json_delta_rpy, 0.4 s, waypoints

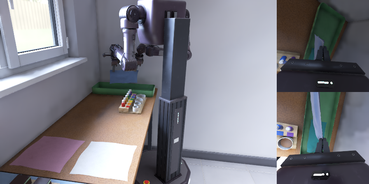R 405 -52 224, 39 1 -92, 82 -47 34, 2. L 499 112 224, 35 -8 -93, 81 -47 34, 2. Base. Camera -988 935 606, 76 -56 -33, -59 -81 1

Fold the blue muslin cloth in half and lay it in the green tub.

{"right": {"position": {"x": 30.5, "y": 7.6, "z": -1.0}, "rotation": {"roll": 1.3, "pitch": 1.0, "yaw": -2.5}, "grip": 0.03}, "left": {"position": {"x": 38.6, "y": 2.1, "z": -1.1}, "rotation": {"roll": 0.6, "pitch": -0.2, "yaw": -2.1}, "grip": 0.03}, "base": {"forward": -0.1, "left": 0.1, "turn_left": 0.0}}
